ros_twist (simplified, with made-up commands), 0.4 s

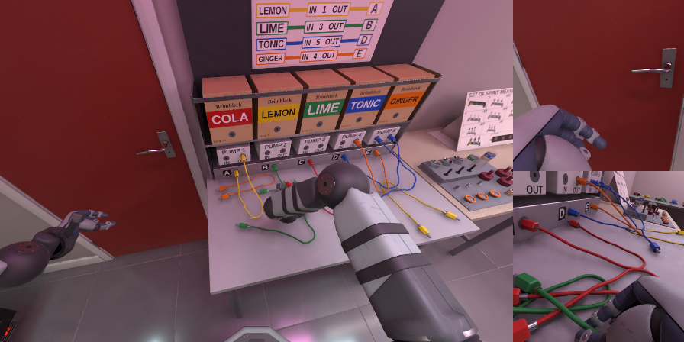R 589 -172 11, 60 9 -80, 16 -99 1, 0, tips 14 30 105, 14 45 106, 5 36 62, -8 34 56. L 403 413 190, 53 -36 -76, -57 -82 -1, 17, tips 13 -19 104, 13 -60 105, 5 -36 62, -8 -34 55. Base. Head 0 45. Camera 134 2 650, 71 0 -71, 0 -100 0

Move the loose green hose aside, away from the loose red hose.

right_twist: {linear: {x: 0.000, y: 0.000, z: 0.000}, angular: {x: 0.00, y: 0.00, z: 0.00}}
right_gripper: {position: 0.000}
right_thumb: {thumb_x: 0.001, thumb_y: 0.020, thumb_z: -0.005}
right_index: {index_x: 0.003, index_y: -0.013, index_z: -0.005}
right_middle: {middle_x: 0.000, middle_y: 0.000, middle_z: 0.000}
right_ring: {ring_x: 0.000, ring_y: 0.000, ring_z: 0.000}
left_twist: {linear: {x: 0.000, y: 0.001, z: 0.000}, angular: {x: 0.00, y: 0.00, z: 0.00}}
left_gripper: {position: 0.017}
left_thumb: {thumb_x: 0.000, thumb_y: 0.000, thumb_z: 0.000}
left_index: {index_x: 0.000, index_y: 0.000, index_z: 0.000}
left_middle: {middle_x: 0.000, middle_y: 0.000, middle_z: 0.000}
left_ring: {ring_x: 0.000, ring_y: 0.000, ring_z: 0.000}
cmd_vel: {linear: {x: 0.000, y: 0.000}, angular: {z: 0.000}}
head: {pan: 0.00, tilt: 0.00}
